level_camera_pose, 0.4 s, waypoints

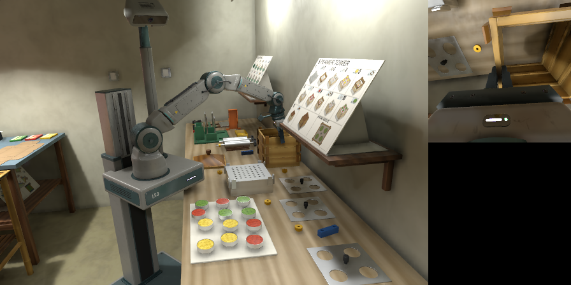R 328 466 1484, 17 99 1, -3 0 100, 9. Base. Camera 615, -2 29 96, 100 6 0
R582616621517599501497500600009 B500500500

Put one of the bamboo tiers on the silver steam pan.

R575604617517598501497499600000
